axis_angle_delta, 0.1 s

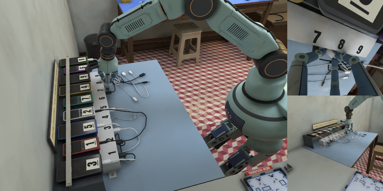R 579 -241 57, 8 -17 -98, -18 -97 16, 19, tips 0 -36 147, 8 4 147, -7 3 147. Base. Camera 615 573 672, -18 -73 -66, -97 25 0

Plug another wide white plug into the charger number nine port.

position: 0.0 0.0 0.0; gripper: 1.6; thumb: 0.0 0.0 0.0; index: -1.4 0.0 -0.6; middle: 1.3 0.0 -0.6
base: 0.0 0.0 0.0
